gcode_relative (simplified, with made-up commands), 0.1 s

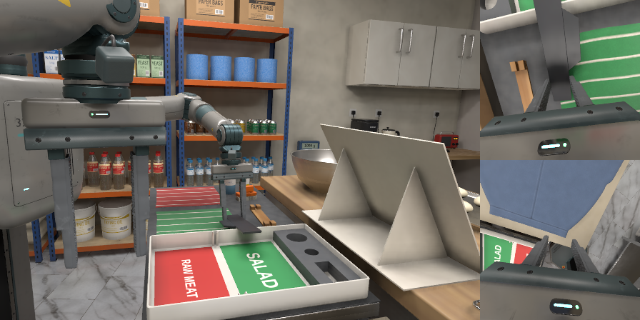R 449 -287 219, 0 0 -100, -82 -57 0, 60. L 468 363 23, 11 -16 -98, -92 -40 -3, 49. Base. Camera 654 -593 387, -17 97 -18, 98 18 3

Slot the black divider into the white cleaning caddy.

T2 G91 G1 X-0.7 Y-5.5 Z10.9 A-0.9 B0.2 C1.0 S36.0
